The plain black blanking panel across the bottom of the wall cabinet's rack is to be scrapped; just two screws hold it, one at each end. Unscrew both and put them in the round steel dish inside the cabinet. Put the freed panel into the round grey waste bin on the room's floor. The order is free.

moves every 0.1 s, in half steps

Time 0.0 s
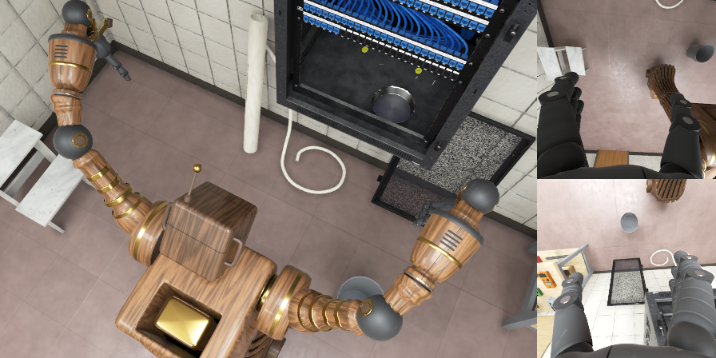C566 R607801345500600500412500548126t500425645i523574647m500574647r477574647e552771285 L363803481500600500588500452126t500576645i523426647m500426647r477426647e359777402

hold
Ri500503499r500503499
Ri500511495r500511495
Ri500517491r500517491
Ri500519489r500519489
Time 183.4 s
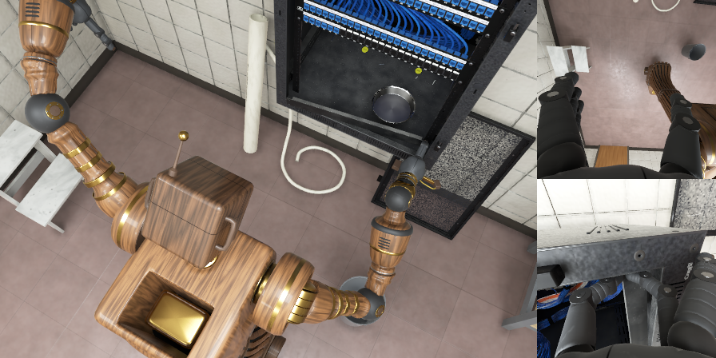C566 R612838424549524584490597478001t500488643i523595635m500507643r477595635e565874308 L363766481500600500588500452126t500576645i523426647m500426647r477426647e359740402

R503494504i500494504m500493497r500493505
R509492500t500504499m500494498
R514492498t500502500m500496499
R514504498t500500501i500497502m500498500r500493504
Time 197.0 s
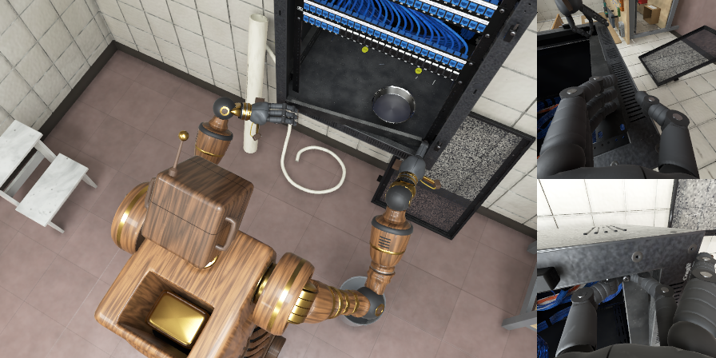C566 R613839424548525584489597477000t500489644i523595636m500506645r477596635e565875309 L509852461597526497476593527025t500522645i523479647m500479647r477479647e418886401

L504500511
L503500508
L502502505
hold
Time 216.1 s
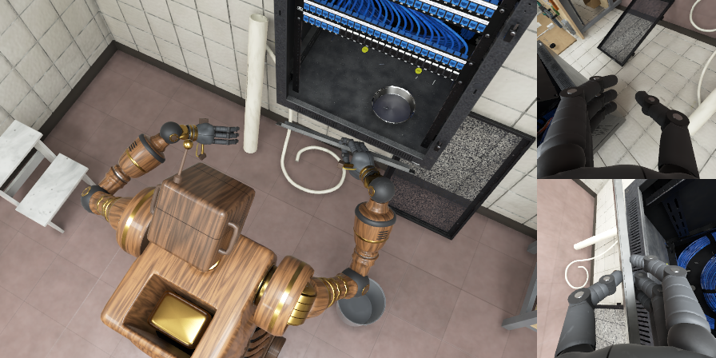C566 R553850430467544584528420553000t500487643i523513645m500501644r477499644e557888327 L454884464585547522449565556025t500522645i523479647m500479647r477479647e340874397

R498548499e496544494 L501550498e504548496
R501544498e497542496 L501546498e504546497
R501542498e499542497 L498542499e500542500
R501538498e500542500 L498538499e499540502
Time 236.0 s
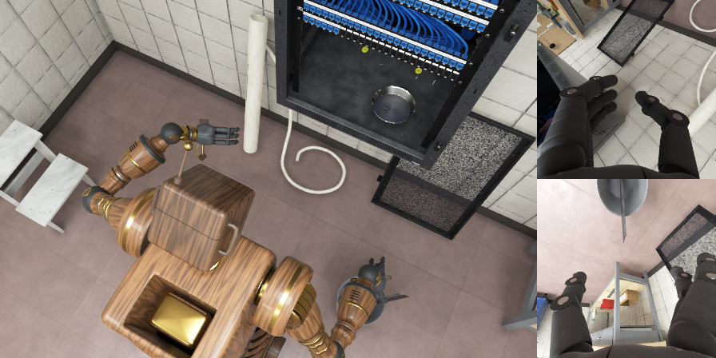C566 R598980344538593505493498600126t500429646i523598633m500573646r477597633e535898271 L454883464585547522449565556025t500522645i523479647m500479647r477479647e340874397

Rt500495499m500501500
R499496502500498500500
R494480513504492497500
R486458524509486495500t500501500m500499500
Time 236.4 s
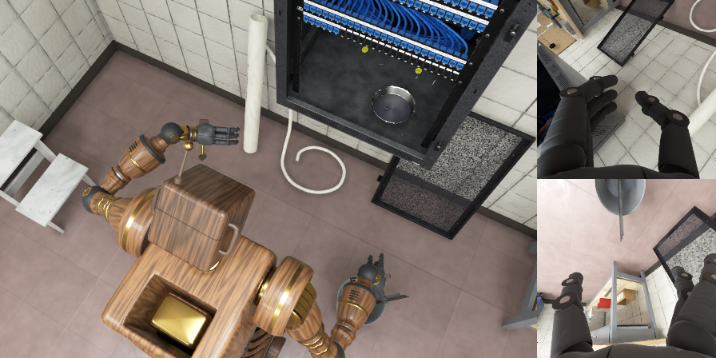C566 R597977346539592508489496599126t500424645i523602630m500574646r477602629e535897271 L454883464585547523449565556025t500522645i523479647m500479647r477479647e340874397

R479438539513480495500t500505502i500500501m500493503r500500501
R473424551518476495500t500502500i500501499m500497500r500501500
R466414559521474495500t500506502i500499501m500490503r500499501
R464408565522472495500t500501499i500500499m500501499r500500499
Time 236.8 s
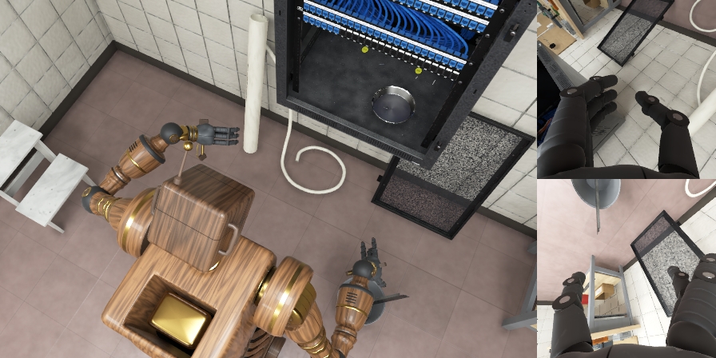C566 R590959358539588528470483594121t500429646i523600631m500567648r477601630e536894264 L454883463585547523449565556025t500522645i523479647m500479647r477479647e340874397

R459406565523472498500t500504501i500501499m500494501r500499500
R457406564524474501500t500512503i500499500m500482503r500499501
R456406563522478504500t500501500i500503497m500499500r500503497
R456406563523480507500t500510502i500501499m500486502r500502498
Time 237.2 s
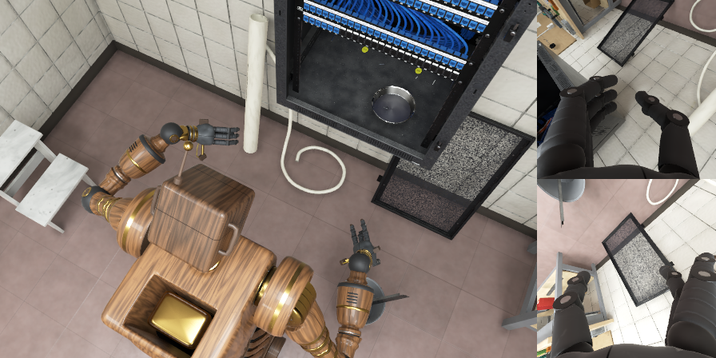C566 R581938373530581550454467582107t500435647i523597634m500559650r477599633e541890261 L454883463585547523449565556025t500522645i523479647m500479647r477479647e340874397

R457406564524480510500t500496498i500506495m500507497r500504496
R459406565524482514500t500505500i500503497m500491500r500502498
R465404567524486519500t500497498i500505495m500506498r500505496
R467406566524488523500t500508500i500500499m500490500r500502498
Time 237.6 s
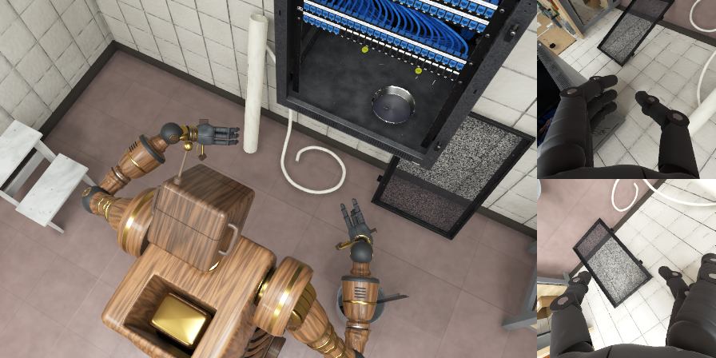C566 R571917388514573567450447569103t500436647i523600631m500557649r477598633e549887264 L454883463585547523449565556025t500522645i523479647m500479647r477479647e340874397

R469406567525490530500t500498498i500503498m500508498r500504496
R471404568524494537500t500499498m500506498r500504496
R471406568524496541500t500497498r500504496
R468406569526498546500t500500499m500502499r500505495
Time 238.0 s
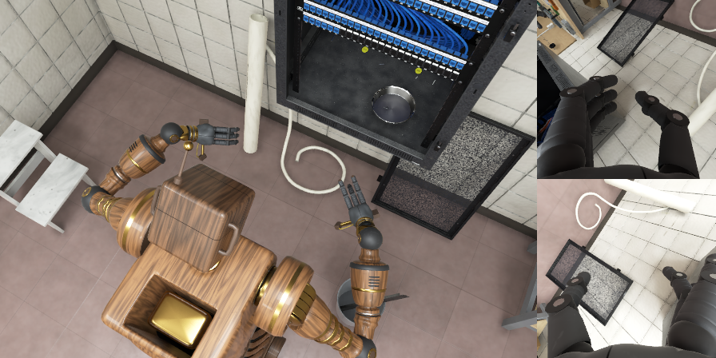C566 R565898401495562578463426557107t500436645i523603629m500561647r477598633e557886274 L454883464585547523449565556025t500522645i523479647m500479647r477479647e340874397

R468406569524498552500t500505500i500499501m500496500r500504496
R472406571520498554500t500503500i500499500m500499500r500505496
R473406573512496553500t500505501m500496501
R472408575505492549500t500512501i500496503m500484501r500502498
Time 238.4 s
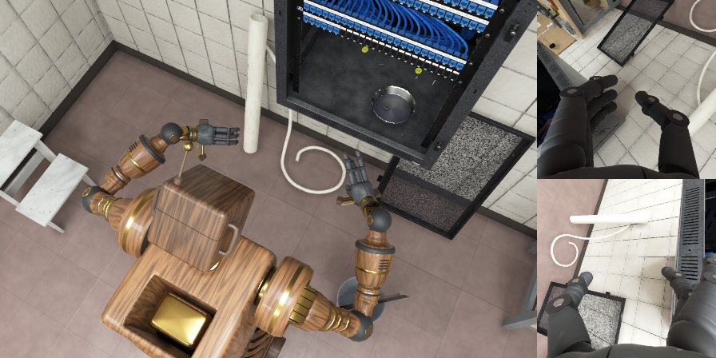C566 R557874419469542585500411545101t500440645i523601630m500559648r477600631e557891294 L454883463585547523449565556025t500522645i523479647m500479647r477479647e340874397

R468412574492488543500t500502500i500501499m500500499r500503497 L500500500
R465418570482484536500t500509501i500500501m500485501r500500499
R462420573473482531500t500498499i500503498m500503499r500504496
R459422578467482531500t500504500i500500501m500488499r500503497
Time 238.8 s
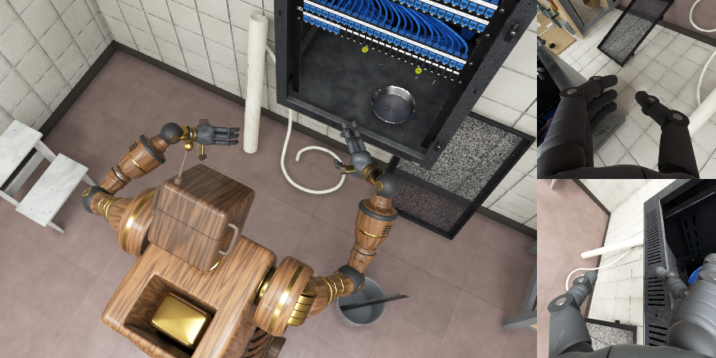C566 R549856436447543573518422559086t500446646i523603629m500549648r477598633e554889330 L454883463585547523449565556025t500522645i523479647m500479647r477479647e340874397

R458426584466488532500t500499499i500500499m500503499r500505496
R462432595466498532500t500506500i500499500m500492499r500504496
R472436602466510528500t500516499i500496504m500481498r500501499
R484440606468518520500t500502499i500501499m500498499r500503497
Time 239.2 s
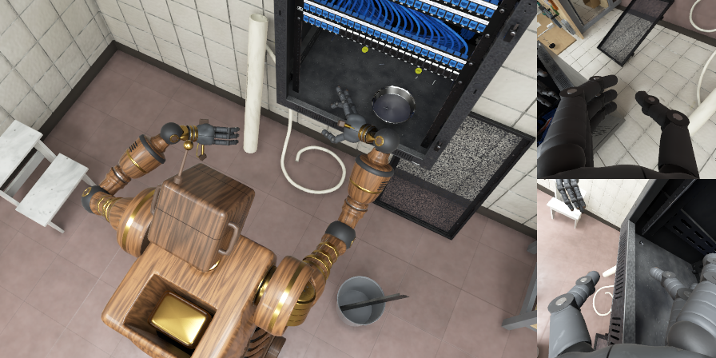C566 R541842457437547561534446577066t500453646i523600631m500537647r477598634e546872362 L454883464585547523449565556025t500522645i523479647m500479647r477479647e340874397

R489452608471522513500t500509499i500498502m500489498r500502498
R492466612475522510500t500498499i500503498m500510500r500507494
R489488608481518511500t500501499m500505499r500505495
R483514598487514513500t500502500i500501499m500500499r500504496
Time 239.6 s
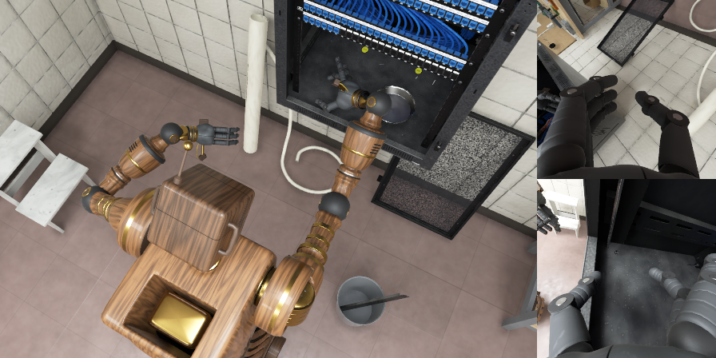C566 R537836481439553559548465580069t500455645i523602629m500542646r477601630e540851379 L454883464585547523449565556025t500522645i523479647m500479647r477479647e340874397

R480534590490512515500t500502498i500501499m500502499r500502498
R478550581495512515500t500505500i500499501m500495500r500500501
R477560569497512516500t500502497i500501499m500501498r500501499
R480558550497510514500t500504500i500499501m500494499r500498501
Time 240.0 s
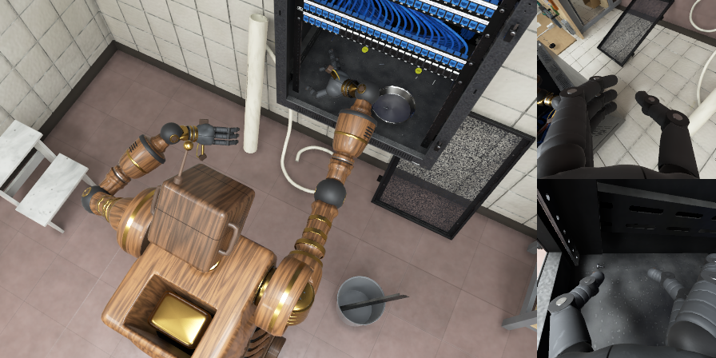C566 R530847498437549560557477579063t500458643i523602629m500539645r477601630e536838385 L454883464585547523449565556025t500522645i523479647m500479647r477479647e340874397

R489546532498510508500t500510499i500495504m500485497r500496503
R497528516500508504500t500499498i500501500m500503498r500502498
R503510504t500502499i500499501m500498499r500504497
Rt500505498i500495504m500494498r500502498
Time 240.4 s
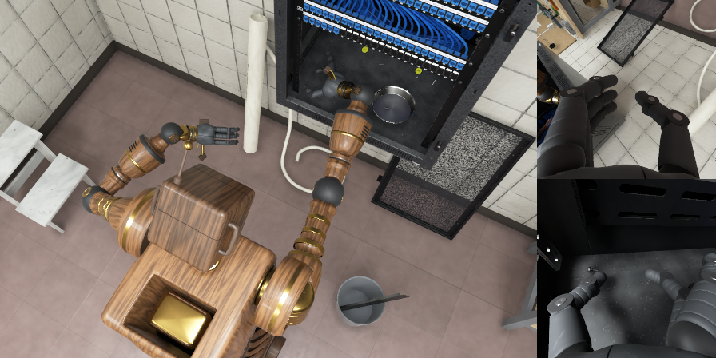C566 R529852501437547562561479577056t500461642i523601631m500535643r477598634e535837385 L454883464585547522449565556025t500522645i523479647m500479647r477479647e340874397

Rt500496499i500502498m500506500r500504496
Rr500504497
hold
R500500504t500501494i500502498m500500493
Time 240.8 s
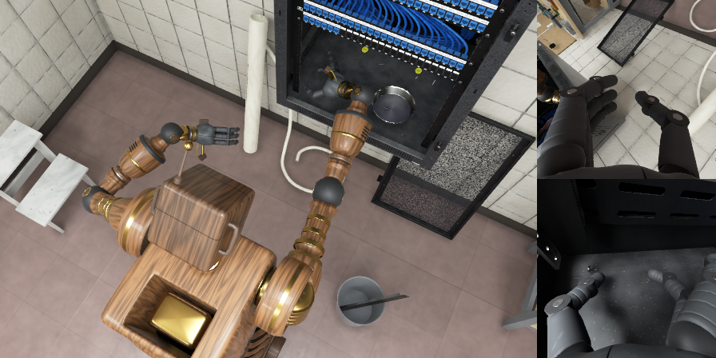C566 R529852501438547562561479577063t500459641i523602629m500539643r477602629e535837385 L454883464585547523449565556025t500522645i523479647m500479647r477479647e340874397

R498500508t500504497i500500501m500497499
R496500512t500510498i500497503m500485497r500496504
R494502513t500501497i500501500m500497493r500500499
R493500510t500501495m500499493r500500499
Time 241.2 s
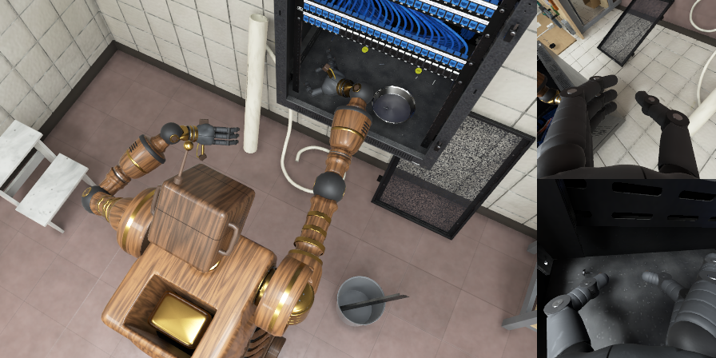C566 R528853504437547562561479577046t500465637i523602630m500530636r477601631e535830387 L454883463585547523449565556025t500522645i523479647m500479647r477479647e340874397

Rt500498495i500501499m500504494r500502498
Rt500500495m500500496
Rt500501496
Rt500502496
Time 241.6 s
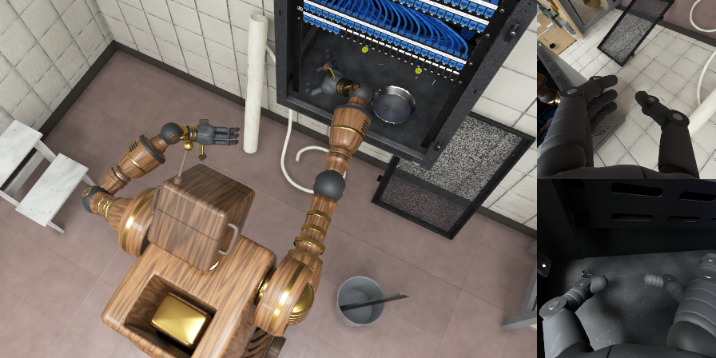C566 R528853504438547563561479577047t500466630i523600631m500531631r477603629e535828387 L454883463585547523449565556025t500522645i523479647m500479647r477479647e340874397

R500500500t500504501i500501499m500492497r500498502
Rt500511498i500498501m500482493r500495505
Rt500500501i500502498m500498499r500500501
Rt500498499i500504496m500507502r500501499
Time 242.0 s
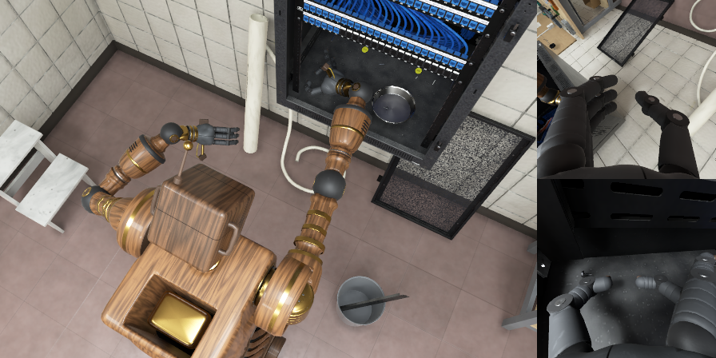C566 R528853504438547563561479577032t500471629i523597634m500521627r477601631e535827387 L454883463585547523449565556025t500522645i523479647m500479647r477479647e340874397

Ri500506495
Rm500507502r500502498
Ri500503497r500503497
R494500495i500502498
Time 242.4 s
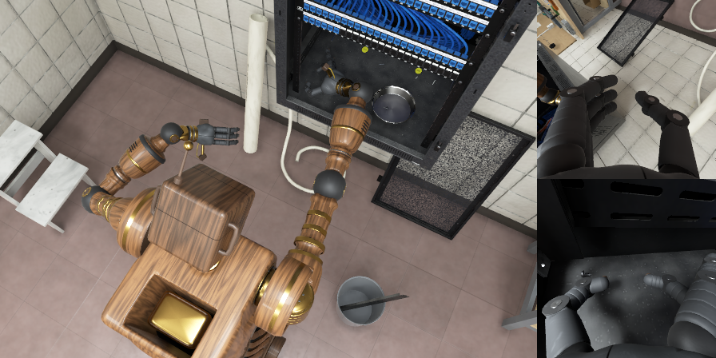C566 R528853504438547563561479577045t500467629i523601630m500531630r477600631e535827387 L454883463585547523449565556025t500522645i523479647m500479647r477479647e340874397

R487500489
R483500489506498501500
R481496493514496503500
R480496495517496502500
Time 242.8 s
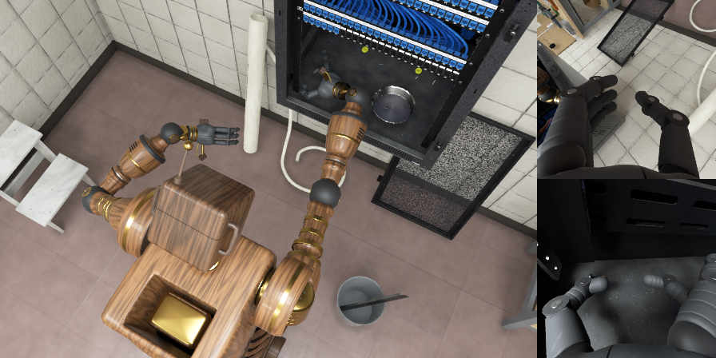C566 R524853502436542564560474576046t500467629i523602629m500531630r477600631e532841385 L454883463585547522449565556025t500522645i523479647m500479647r477479647e340874397

R479496497517498502500
R479496497517500502500
R481498497515500501500
R482500500511500501500
